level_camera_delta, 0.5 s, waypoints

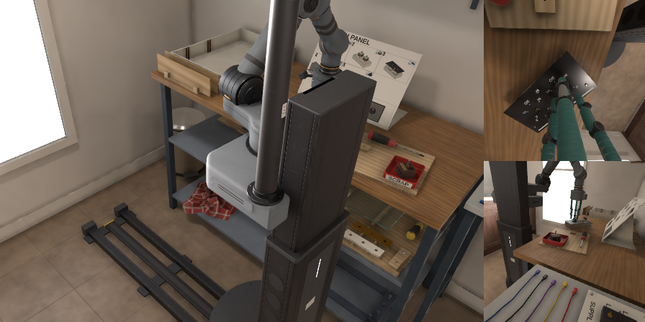R 316 811 1326, 0 100 0, 17 0 -99, 41. Base. Camera 1745, 3 60 80, 100 -5 0

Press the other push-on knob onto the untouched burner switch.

R441467559500490501511 B500500500
